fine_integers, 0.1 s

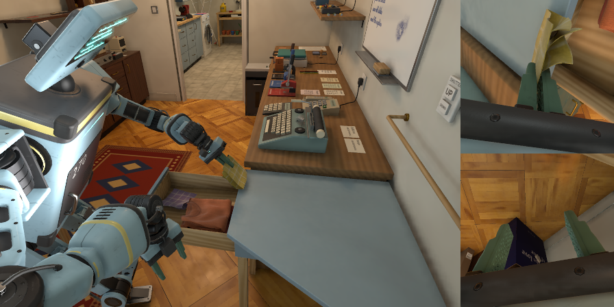R 386 -269 810, 17 -4 -98, 69 72 9, 66. L 571 165 821, 69 -18 -70, -68 17 -72, 4. Base. Camera 546 -725 1459, 3 84 -55, 100 -5 -4
38600,-26943,81042,11151,27500,429,6573,57072,16535,82057,-15507,19918,-8477,357,0,0,0

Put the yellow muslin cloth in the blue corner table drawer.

38571,-26941,81024,11150,27503,432,6573,56253,16342,84171,-16191,20912,-7253,0,13,-1,0
